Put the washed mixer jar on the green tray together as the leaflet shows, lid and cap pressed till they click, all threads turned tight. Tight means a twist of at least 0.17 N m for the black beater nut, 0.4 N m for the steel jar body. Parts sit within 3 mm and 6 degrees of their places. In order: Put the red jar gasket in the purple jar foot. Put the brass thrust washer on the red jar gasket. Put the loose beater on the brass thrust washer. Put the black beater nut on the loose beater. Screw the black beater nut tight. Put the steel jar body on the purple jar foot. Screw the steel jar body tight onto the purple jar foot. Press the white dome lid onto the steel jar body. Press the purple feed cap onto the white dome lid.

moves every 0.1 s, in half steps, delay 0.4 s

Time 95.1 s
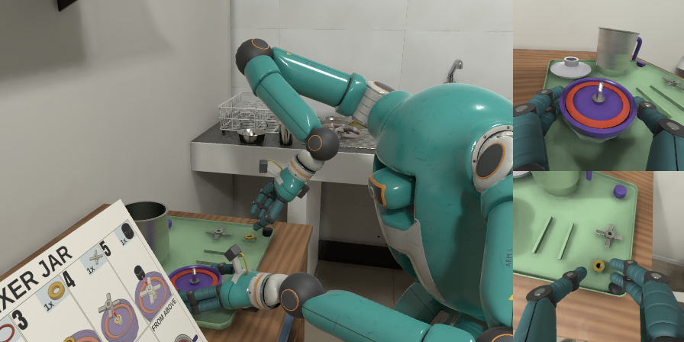C518 R501615511442580516498480598032t500475646i512524646m488524646e498529554 L470621450421526555556493583096t500558646i512444647m488446647e579605376

R481522505
R464544509
R471552508
R485546504
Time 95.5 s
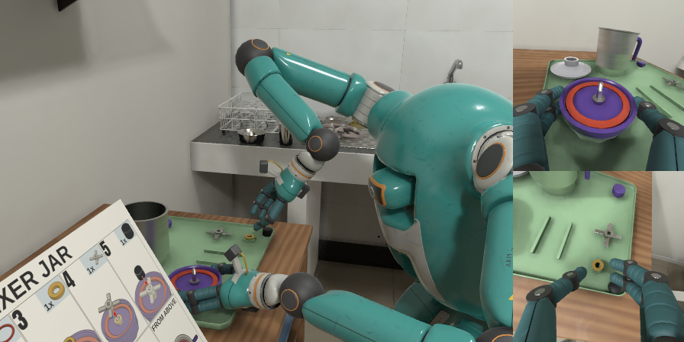C518 R502615511442580516499480598032t500475646i512524646m488524646e498529554 L470621450421526555556493583096t500557646i512444647m488446647e579605376

R496528501
hold
R500504502
hold
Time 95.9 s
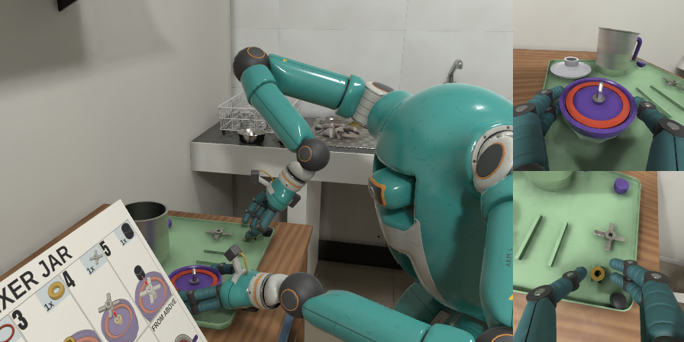C518 R496623513442580516499480598032t500475646i512524646m488524646e496535556 L470621450421526555556493583096t500557646i512444647m488446647e579605376

Rt500503500i500496500m500496500
Rt500504500m500490500
Ri500496500m500496500
R499504504t500504500i500495500m500495500
Rt500504500m500499500
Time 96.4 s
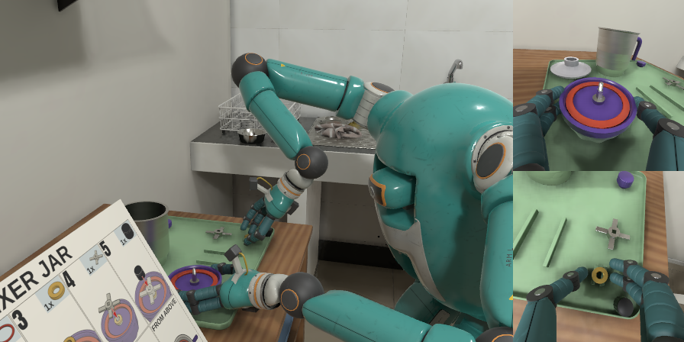C518 R496626512442580515499480598031t500476645i512524646m488524646e496537555 L470621450421526555556493583096t500557646i512444647m488446647e579605376

Rt500504500i500496500m500499500
Rt500505500i500497500
Rt500505500
Rt500503499m500497499
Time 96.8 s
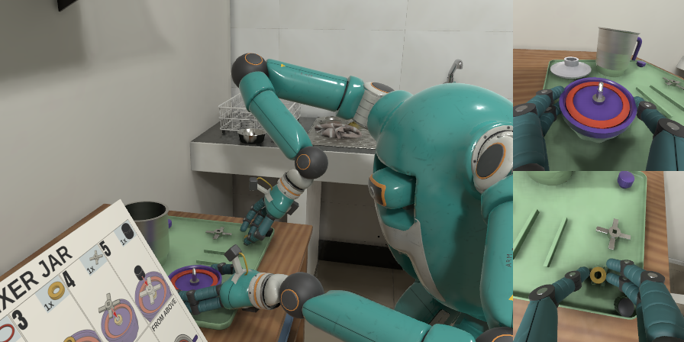C518 R496626512442580515499480598023t500478645i512519646m488518647e496537555 L470621450421526555556493583096t500557646i512444647m488446647e579605376

Rt500505498i500497499m500494498
hold
Rt500506498i500496499m500493499
hold
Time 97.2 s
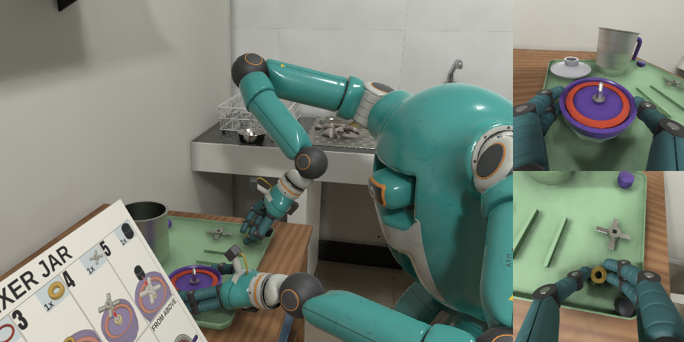C518 R496626512442580515499480598018t500481646i512515646m488518647e496537555 L470621450421526555556493583096t500558646i512444647m488446647e579605376

hold
Rm500493498
R500498500i500499500
R497474495500494498500e509472505
R492446485500488498500
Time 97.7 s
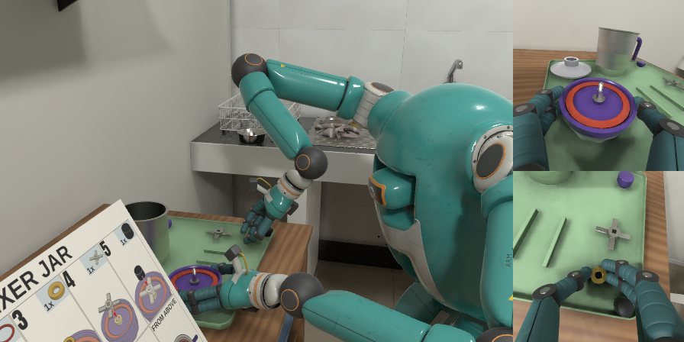C518 R496626513442580516499480598015t500482645i512511645m488517647e496537555 L470621450421526555556493583096t500557646i512444647m488446647e579605376

R484430461501476496500t500503499i500502500m500495498
R473430437501464492500t500502500
R462450415499460494500
R456474400499458496500e503490482
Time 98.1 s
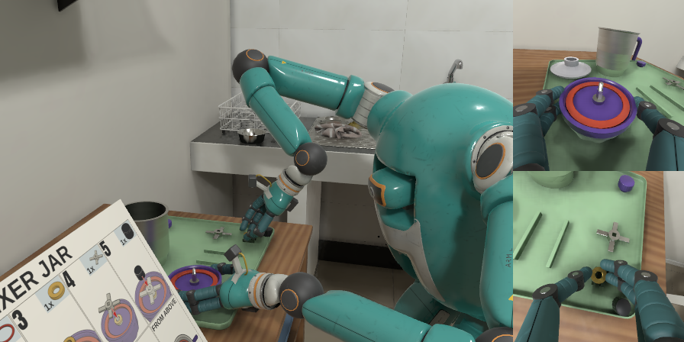C518 R495622512442580514496480598014t500482645i512510645m488517647e496535556 L470621450421526555556493583096t500558646i512444647m488446647e579605376

R455492394498456498500e499500464
R455496392498456500500t500504498m500496499
R455500394498456502500t500505498i500499500m500495499
R453502394497458504500t500506498
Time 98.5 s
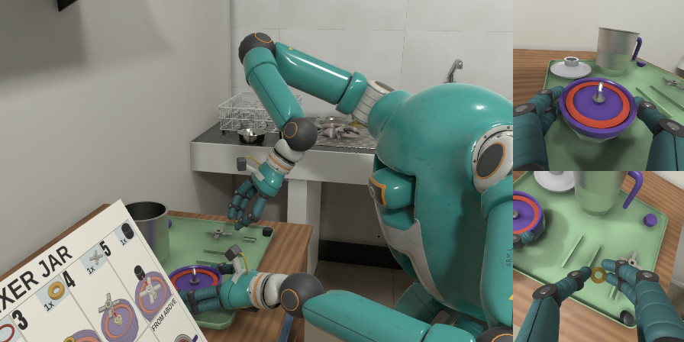C518 R488610493445583497466481592016t500481646i512512645m488517647e500525558 L470621450421526555556493583096t500557646i512444647m488446647e579605376

R456502400497460508500i500498500m500494498
R463502411497464508500t500506498m500492497
R473508435497474506500e499514467
R485514463497486504500e499510480
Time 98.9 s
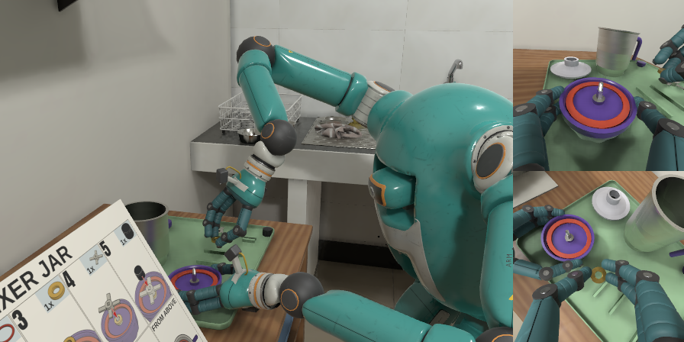C518 R479609472448583481441481579015t500482645i512512645m488517647e499527551 L470621450421526555556493583096t500557646i512444647m488446647e579605376

R493510481498492502500t500504499m500493498
R495508491t500502499i500501500m500495498
hold
hold
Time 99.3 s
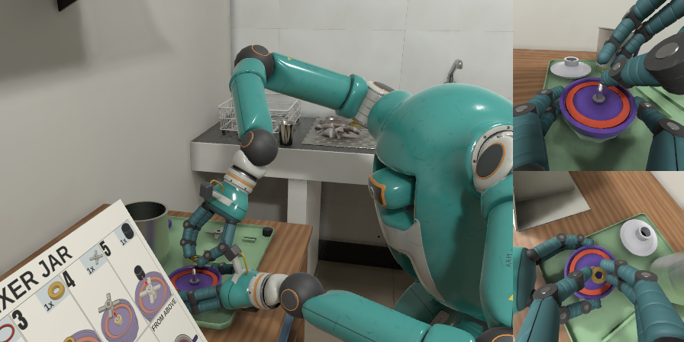C518 R472610455450580468426479564014t500483645i512511645m488517647e498532542 L470621450421526555556493583096t500558646i512444647m488446647e579605376

Rm500495499
hold
R500502500
hold
